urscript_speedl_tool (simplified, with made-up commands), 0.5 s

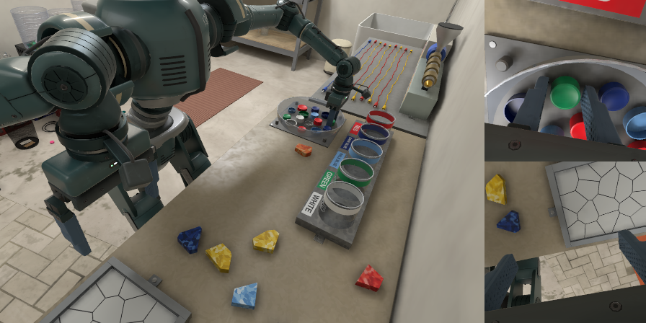R -148 329 266, 0 100 0, -52 0 -85, 110. L 378 564 945, 0 100 0, -56 0 -83, 37. Base. Camera 585, 5 64 77, 100 -7 0

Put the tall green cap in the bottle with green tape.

right: speedl(in_tool([0.000, 0.000, 0.000, 0.00, 0.00, 0.00]), a=5)
right: rq_move(0)
left: speedl(in_tool([-0.001, -0.001, 0.001, 0.00, 0.00, 0.01]), a=5)
left: rq_move(196)
set_base([0.000, 0.000, 0.000])
